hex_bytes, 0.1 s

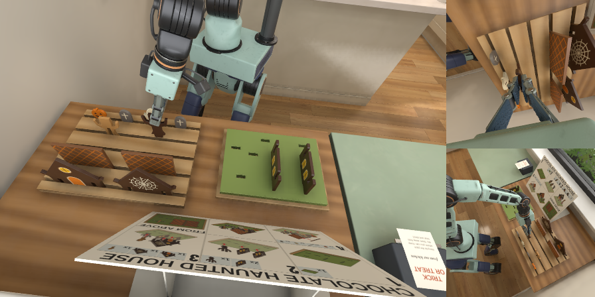R -146 445 411, -31 95 3, -10 0 -100, 7. Camera 545, 5 81 58, 100 -7 0

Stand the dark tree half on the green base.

8C685876B800800800FFF
